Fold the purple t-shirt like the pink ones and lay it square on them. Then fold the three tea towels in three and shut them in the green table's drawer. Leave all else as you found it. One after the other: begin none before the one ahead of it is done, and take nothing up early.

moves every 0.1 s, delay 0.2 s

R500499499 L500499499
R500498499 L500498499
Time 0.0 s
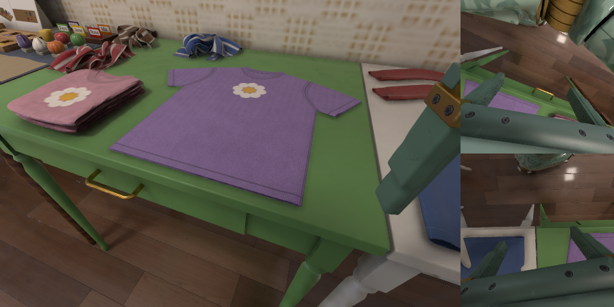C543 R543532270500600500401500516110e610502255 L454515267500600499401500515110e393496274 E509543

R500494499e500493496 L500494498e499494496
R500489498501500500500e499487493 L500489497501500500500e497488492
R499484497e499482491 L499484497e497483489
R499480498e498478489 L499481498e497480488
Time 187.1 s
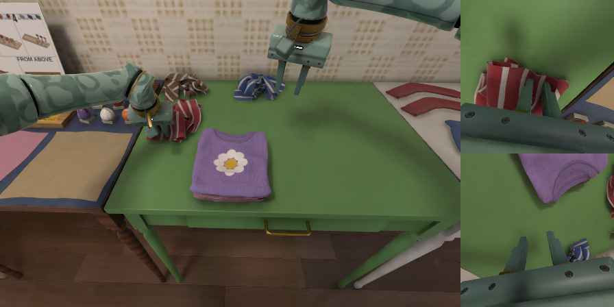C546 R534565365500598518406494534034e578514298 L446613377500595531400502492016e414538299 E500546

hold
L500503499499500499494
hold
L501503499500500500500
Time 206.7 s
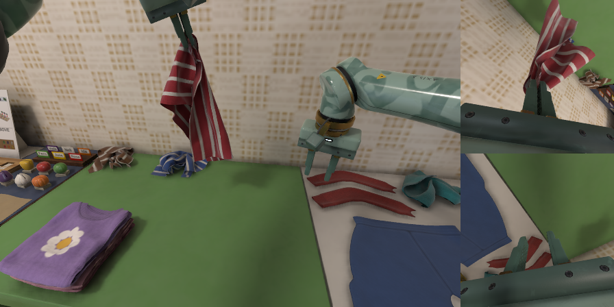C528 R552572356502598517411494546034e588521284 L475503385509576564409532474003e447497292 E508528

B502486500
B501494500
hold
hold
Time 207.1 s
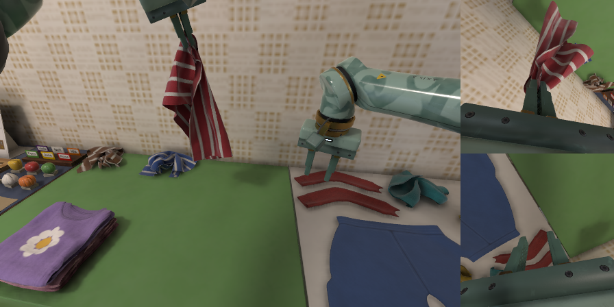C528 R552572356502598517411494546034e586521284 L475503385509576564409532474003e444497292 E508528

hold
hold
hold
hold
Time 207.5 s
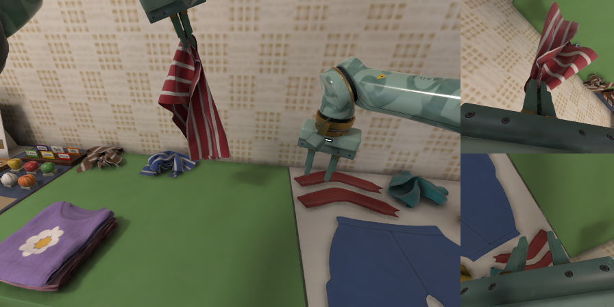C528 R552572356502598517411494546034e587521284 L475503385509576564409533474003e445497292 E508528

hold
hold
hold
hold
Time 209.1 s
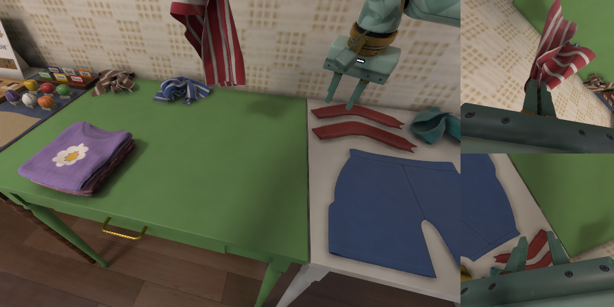C545 R561565355504598517415494552034e590514280 L486496389514576563407532481003e450490298 E512545

hold
L499499495499500500500
L497502476495499500500
L495504455491498501500
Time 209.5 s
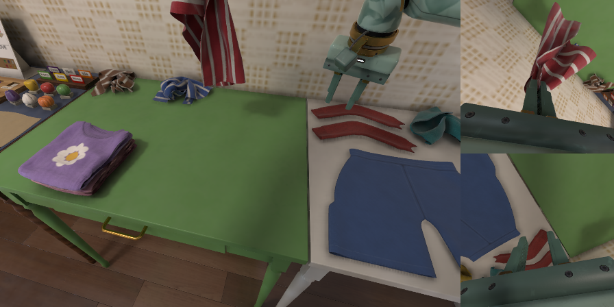C545 R561565355504598517415494552034e590514280 L486496389514576563407532481003e450490298 E512545

L492507446488498501500
L493509447488498501500
L494511450488498501500
L494512451488498501500
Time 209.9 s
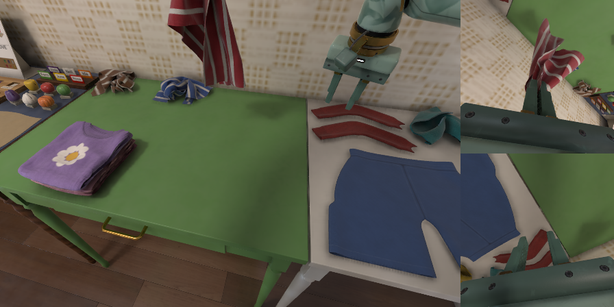C545 R561565355504598517415494552034e591514280 L485498374512583555408529476003e436485294 E512545

L494512454489498502500
L494513456490498502500
L495514459490498502500
L495515461491499502500
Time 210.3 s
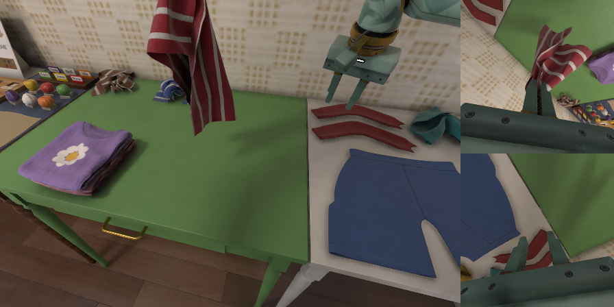C545 R561565355504598517415494552034e591514280 L483503353509591541408524469003e425482289 E512545

L495516463491499501500
L495516464492499501500e485508502
L495517466492500502500e487509504
L495520468492500502500
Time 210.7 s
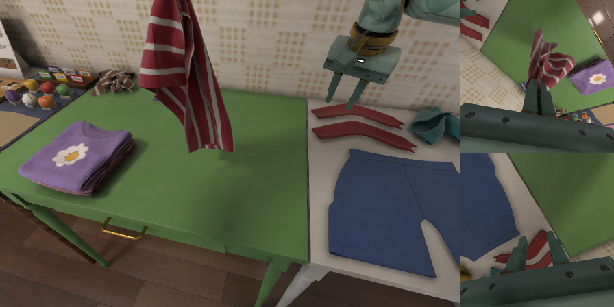C545 R561565355504598517415494552034e590514280 L481510336507595530408517464003e418481286 E512545

L495522468492500502500
L495523471493500502500
L497523478495500501500
L498523486497499500500
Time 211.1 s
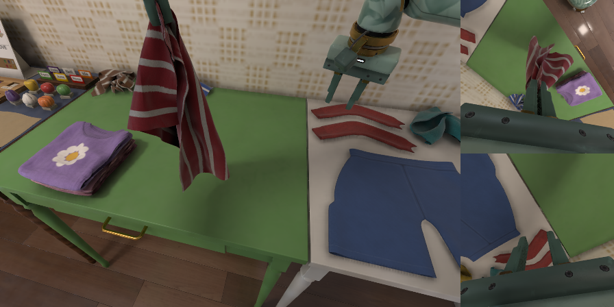C545 R561565355504598517415494552034e591514280 L479519322504598519408511463003e412485287 E512545

L499521495
L500518502
L502517508
L503517513501500500500
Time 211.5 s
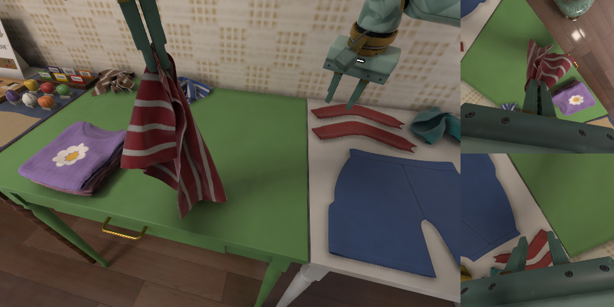C545 R561565355504598517415494552034e591514280 L478529316504599514408509462003e408490289 E512545

L504517516
L504517517502500500500
L504517517
L504516516502500499500
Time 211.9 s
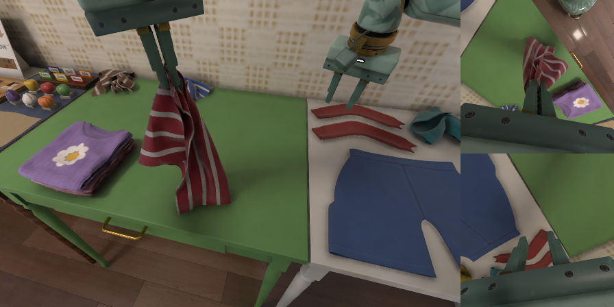C545 R561565355504598517415494552034e591514280 L479536320503599515408509462003e409494293 E512545

L503510510
hold
hold
hold
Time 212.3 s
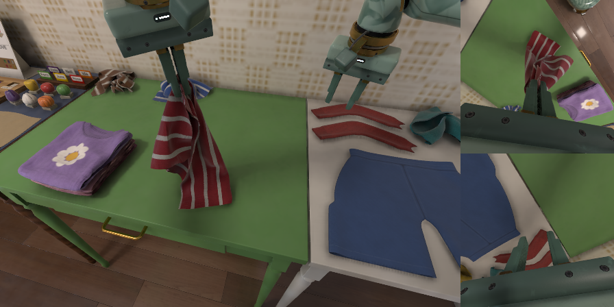C545 R561565355504598517415494552034e591514280 L481544327504598517408510462003e410497296 E512545

hold
hold
L499500499500500501500
L500504503
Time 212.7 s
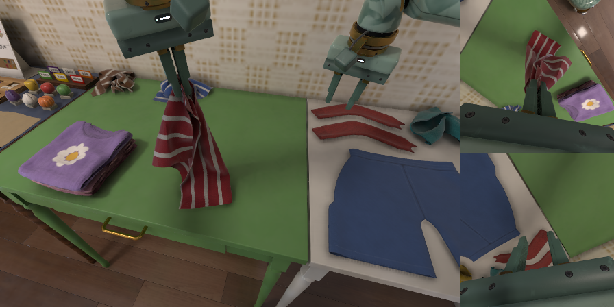C545 R561565355504598517415494552034e591514280 L481544327504598517408511462003e410497296 E512545

L503512510501500500500
L504520517502500499500
L504523520502501499500
L505523520503501500500
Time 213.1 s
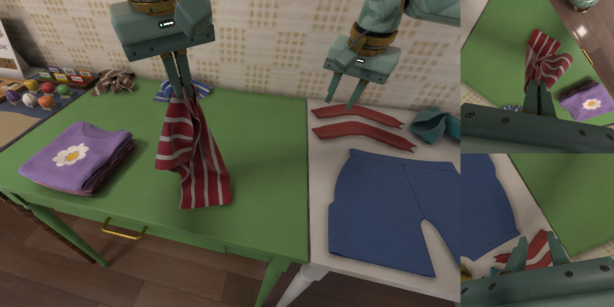C545 R561565355504598517415494552034e591514280 L481546330504598518408510463003e411498297 E512545

L505524521503501500500
L505525522503501500500
L505525523503502499500
L505525522504502499500
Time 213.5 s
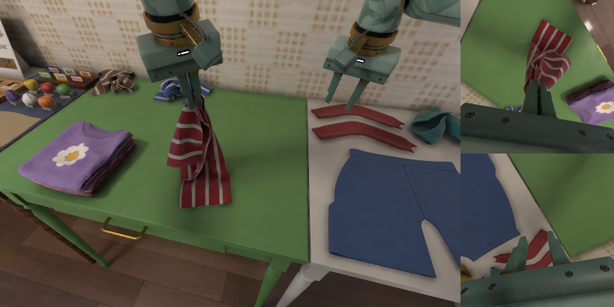C545 R561565355504598517415494552034e590514280 L483557339504598521407512464003e413504302 E512545

L505526522504502500500
L506525523504502500500
L506525522503502499500
L505524521503502499500
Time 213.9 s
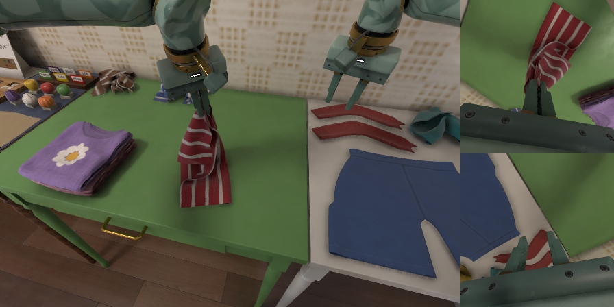C545 R561565355504598517415494552034e591514280 L485569349505597525406513468003e416510306 E512545

L505523521503502500500
L505522520503501500500
L504521519503501500500
L504520518503502500500
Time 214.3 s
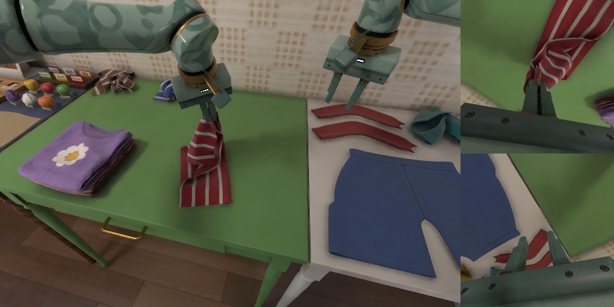C545 R561565355504598517415494552034e591514280 L487580358506596529405515471003e420517310 E512545

L504520518503502500500
L504521518503502500500
L504520517503502500500
L504519517503502499500
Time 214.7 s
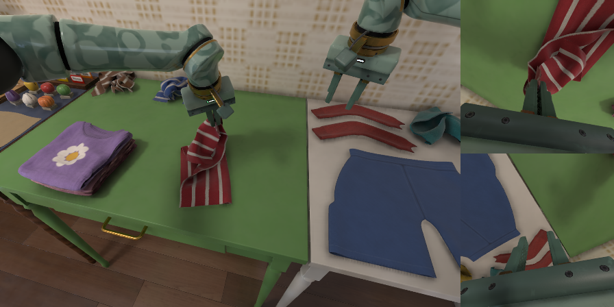C545 R561565355504598517415494552034e591514280 L489590367507594532405516474003e425524312 E512545

L504519517503502499500
L504518517503501500500
L504518516503501500500
L504518516503502500500
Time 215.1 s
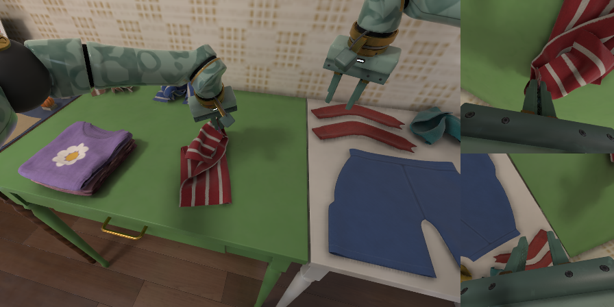C545 R561565355504598517415494552034e591514280 L491599375508593536404517478003e429530314 E512545

L504518516503502500500
L503514513502501500500
L502506505502501500500
hold
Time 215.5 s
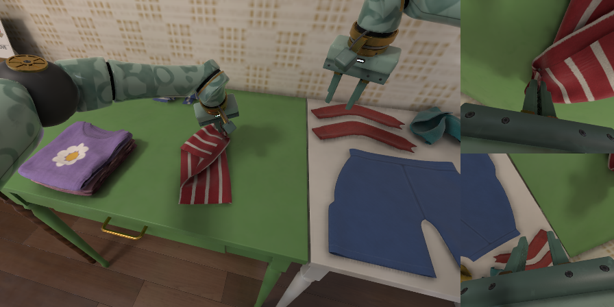C545 R561565355504598517415494552034e591514280 L492608382509592539403517480003e435537315 E512545

L499499499
hold
L500499500500500500521
hold
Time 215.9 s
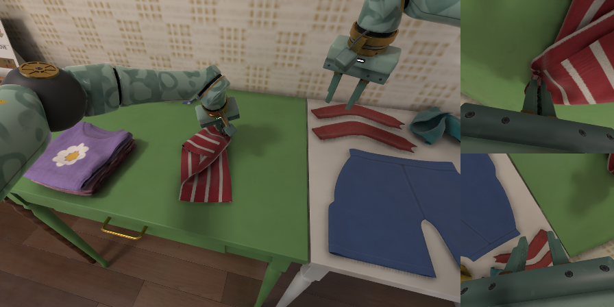C545 R561565355504598517415494552034e591514280 L493609384509591540403518482003e436539315 E512545

hold
hold
L500498499500500500512
hold
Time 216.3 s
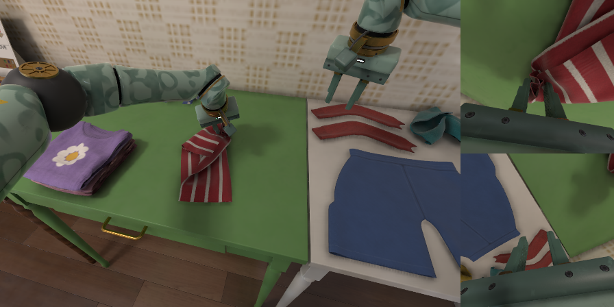C545 R561565355504598517415494552034e590514280 L493609384509591540403518482024e436539315 E512545

R499499499 L500494500
R498499500 L500488501
R496499500 L500481502
R493499500 L501474502
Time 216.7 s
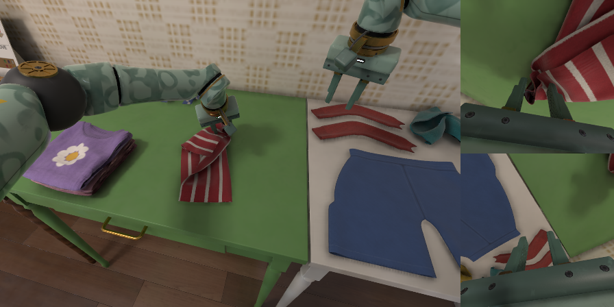C545 R561565355504598517415494552034e590514280 L493608384509591540403518482036e436538315 E512545

R491499501 L501470502
R491499502 L501471502
R490500502 L499475501
R489500501 L497480499499501501500
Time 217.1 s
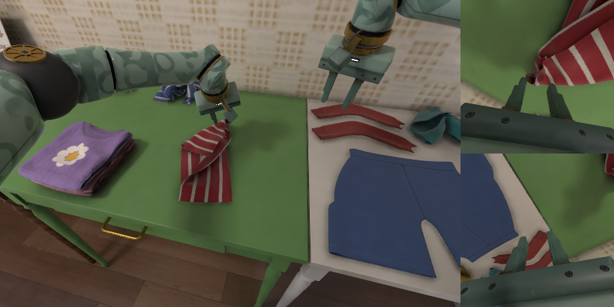C545 R558565356504598517415494552034e588514281 L493598385509591540403518481036e436533315 E512545

R488500500 L493483496
R487501499 L489484494498502501500
R486502499 L485485492497503502500
R484503498501500500500 L480484490497503502500
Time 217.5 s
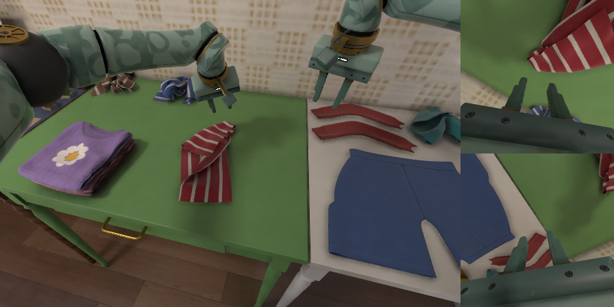C545 R553565356504598517415494552034e585514282 L492589385509592539403517482036e435527314 E512545

R483503497501500500503 L476485488496504502500
R481504497 L473486486495505503500
R480505496501500500500 L470488485495505504503
R479506496 L466489483494505503500
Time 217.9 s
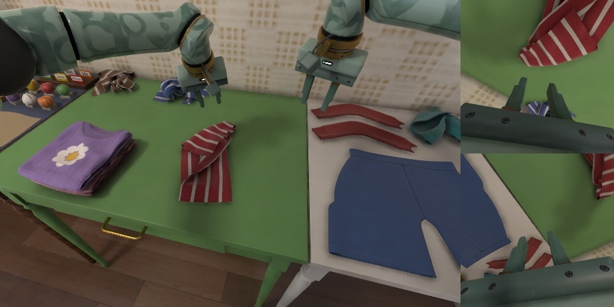C545 R547567356504598518415494552037e582514284 L484582381508594534402513486036e427522313 E512545

R479505495501500500500 L463490481493506503500
R477506494501500499500 L459491479493507504500
R476507494501500499503 L457492478493507504500
R475507494501500500500 L456495476492507504500
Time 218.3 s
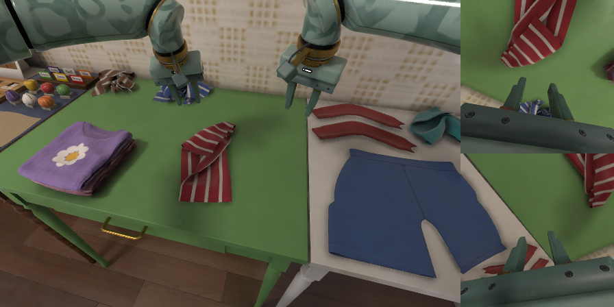C545 R538569354504598519415493552037e578515285 L469578374506596526401508493039e415518308 E512545

R479505495 L463497480493507503500
R489502497501500500500 L481498490
hold
hold
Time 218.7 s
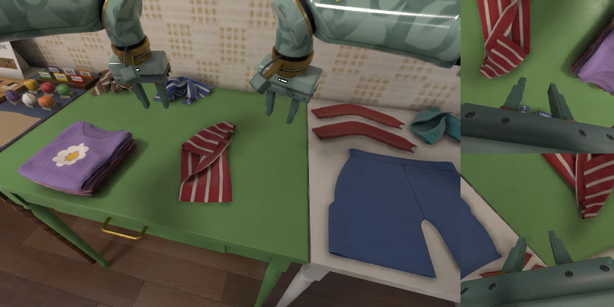C545 R527572352505598520415493552040e573516286 L451575364504599515400503504039e402516301 E512545

hold
hold
hold
L500499499
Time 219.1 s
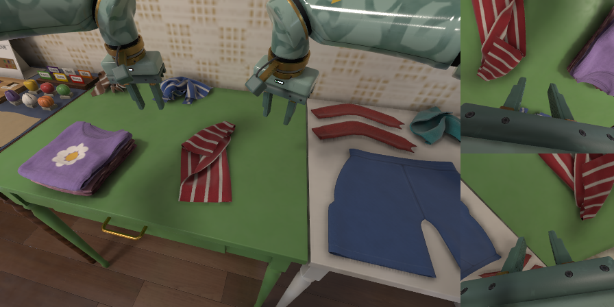C545 R527573352505598521415493552040e573516286 L450575364503599514400503504039e401516301 E512545

hold
hold
B500503500
B501513499
B502527499
